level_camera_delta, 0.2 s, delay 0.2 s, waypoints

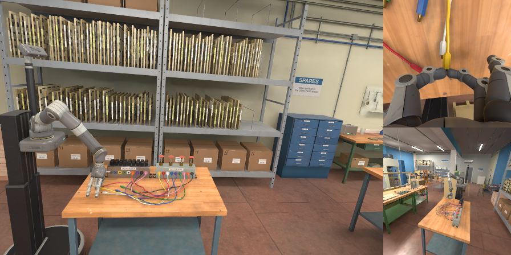R -620 873 1414, -3 100 -5, -2 -5 -100, 0, tips 0 -13 157, 30 99 175, 0 9 159, -30 103 173. Base. Camera 925, 2 24 97, 100 -8 0

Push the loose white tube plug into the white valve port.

R500500450500475501500t500512493i500499501m500482488r500495502 B500500500
